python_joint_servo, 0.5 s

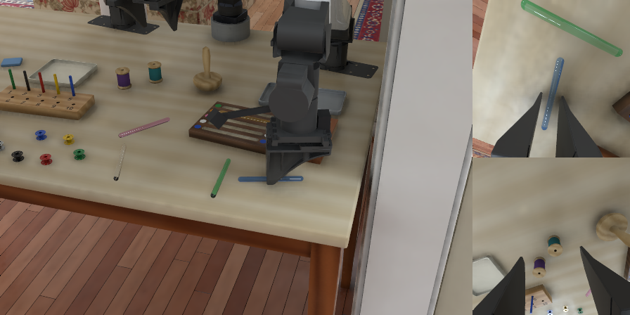R joints 48 15 88 72 91 46, 261 -34 896, 8 5 -100, -4 100 5, 75. L joints -12 43 69 64 91 105, 536 361 794, 6 3 -100, -89 -45 -7, 25. Camera 1263 689 1366, -73 -39 -56, -46 89 -2
right.servo_j([0.841, 0.259, 1.540, 1.249, 1.597, 0.806])
right.gripper.move(0.075)
left.servo_j([-0.209, 0.758, 1.208, 1.110, 1.589, 1.831])
left.gripper.move(0.025)

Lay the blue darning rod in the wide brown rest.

left.servo_j([-0.210, 0.758, 1.214, 1.105, 1.589, 1.836])
left.gripper.move(0.000)
